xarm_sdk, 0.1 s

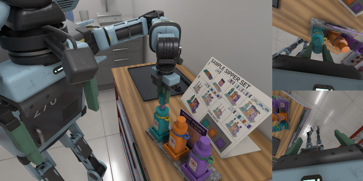R 395 -174 458, 0 0 -100, 0 -100 0, 110. L 411 239 236, 1 -1 -100, 85 -52 1, 31. Base. Camera 587 -290 658, -40 71 -57, 88 48 -2
right.set_servo_cartesian([395.2, -174.3, 458.1, -180.0, -0.1, 0.0])
right.set_gripper_position(850)
left.set_servo_cartesian([410.7, 238.8, 235.6, 179.5, 0.1, 58.6])
left.set_gripper_position(238)
base.move(0.0, 0.0, 0.0)

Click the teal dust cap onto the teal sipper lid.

right.set_servo_cartesian([395.3, -174.2, 458.0, -180.0, -0.1, 0.0])
left.set_servo_cartesian([411.2, 240.0, 219.5, 179.5, 0.1, 58.6])
left.set_gripper_position(6)
base.move(-0.1, 0.1, 0.0)
